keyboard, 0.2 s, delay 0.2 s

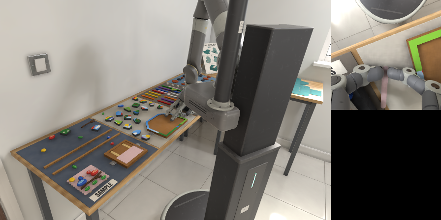R 151 608 1140, -5 100 -3, -84 -6 -54, 5, tips 0 -16 158, 30 124 157, 0 12 160, -30 125 157. Base. Camera 1414, 2 45 89, 100 -4 0

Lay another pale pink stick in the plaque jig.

> r5 x4 index 0 -1 0 middle 0 -1 0 ring 0 1 -1
